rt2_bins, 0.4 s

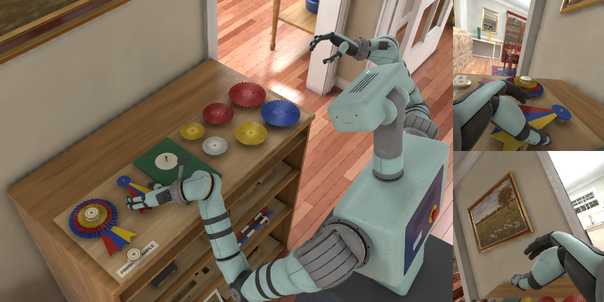R 416 -252 306, 26 95 -18, 90 -17 41, 40, tips 13 13 105, 18 66 106, 4 66 105. L 646 279 36, 86 -6 -50, -10 -99 -5, 66, tips 13 0 105, 18 -79 106, 4 -79 105. Base. Camera -32 780 1073, 41 -55 -73, -80 -60 1

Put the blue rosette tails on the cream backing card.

0 128 128 128 128 128 128 137 128 126 128 128 127 128 128 126 128 129 128 124 128 128 128 46 128 128 128 128 128 128 128 128 128 128 128 128
